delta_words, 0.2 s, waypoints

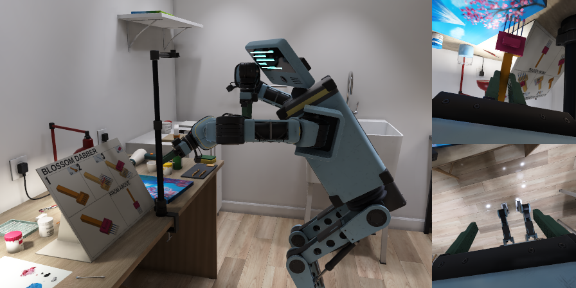R 135 258 1559, 0 100 0, 26 0 97, 110. L -223 401 1382, -82 49 -30, 27 -12 -95, 17. Base. Camera 556, 0 23 97, 100 1 0

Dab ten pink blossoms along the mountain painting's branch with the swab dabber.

R right 0 L left 7 up 1 away 12 tipaway 0 close 17 B500500500
